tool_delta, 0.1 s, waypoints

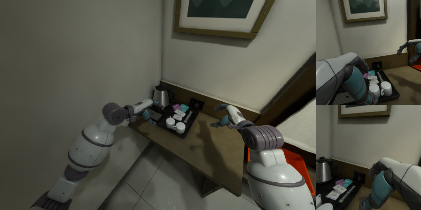R 342 469 418, -27 81 51, 43 -38 82, 87, tips 21 4 153, 30 111 155, 5 111 155. L -4 468 429, 58 81 9, -41 38 -83, 85, tips 22 -6 153, 30 -111 155, 6 -111 155. Base. Head 2 42. Camera 1471, 0 67 74, 100 0 0

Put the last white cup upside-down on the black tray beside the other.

R499500500500501500501t500500500i500500500m500500500 L499501498499500500501t499499500i500500500m500500500 B500500500 E502500
